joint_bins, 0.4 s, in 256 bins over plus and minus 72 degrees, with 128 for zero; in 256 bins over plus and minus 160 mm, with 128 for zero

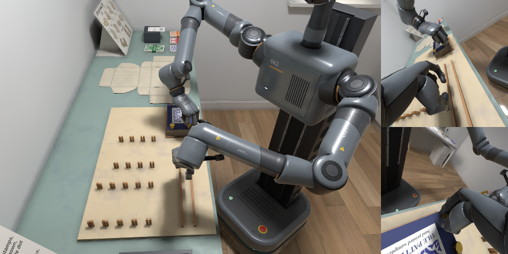R joints 72 105 -89 135 129 -47 -71, 368 -238 71, -1 1 -100, -7 100 1, 10, tips 17 34 122, 24 57 124, 6 65 125, -13 41 58. L joints 60 32 -52 87 97 -78 -53, 536 -36 80, -2 0 -100, 36 93 -1, 12, tips 17 -26 107, 26 -67 109, 6 -44 74, -13 -40 67. Torso joints 557. Base. Camera 924 459 814, -48 -59 -65, -80 60 3

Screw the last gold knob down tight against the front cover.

128 124 130 125 129 119 118 58 128 122 128 129 135 128 128 133 128 128 127 130 128 128 128 128 128 128 128 33 128 128 128 128 128 128 128 128 128 128 128 128 128 128 128 128
